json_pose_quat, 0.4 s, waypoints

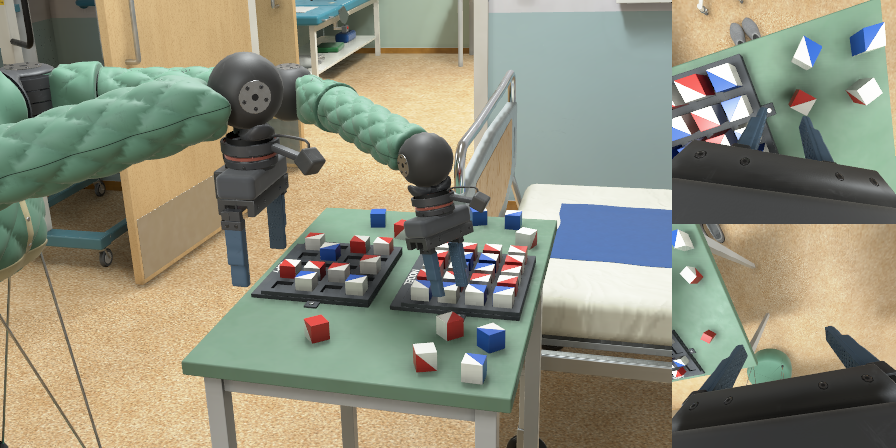R 847 -374 269, 0 0 -100, 0 -100 0, 110. L 1005 16 73, 20 -13 -97, -51 -86 1, 46. Camera 1277 -1334 695, -30 89 -35, 95 30 -5
{"right": {"position": [0.847, -0.374, 0.269], "rotation": [0.000, -1.000, 0.001, 0.001], "gripper": 0.110}, "left": {"position": [1.005, 0.016, 0.073], "rotation": [0.035, 0.958, -0.262, 0.114], "gripper": 0.046}}

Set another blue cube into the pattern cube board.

{"right": {"position": [0.847, -0.374, 0.270]}, "left": {"position": [1.080, -0.047, 0.058], "rotation": [0.066, 0.915, -0.365, 0.160]}}
